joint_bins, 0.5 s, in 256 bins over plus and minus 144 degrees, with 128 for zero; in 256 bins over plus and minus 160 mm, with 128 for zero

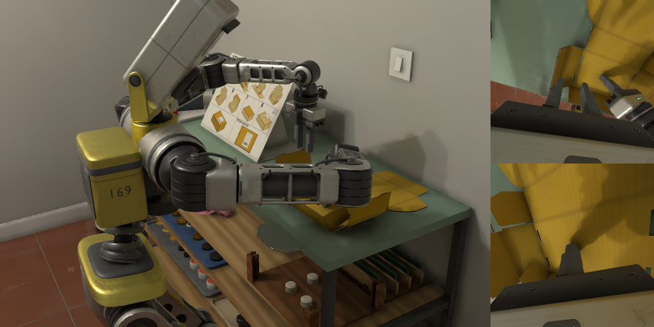R joints 87 25 -102 85 -79 49 -131, 498 9 16, 8 49 -87, 13 -87 -47, 0. L joints 100 29 -92 85 -81 95 -112, 490 122 145, -1 0 -100, 21 -98 -1, 32. Torso joints 349. Base. Camera -252 -1132 751, 37 83 -41, 91 -42 -3

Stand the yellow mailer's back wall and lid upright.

128 128 128 128 128 128 128 0 128 118 126 108 130 131 151 186 128 128 128 128
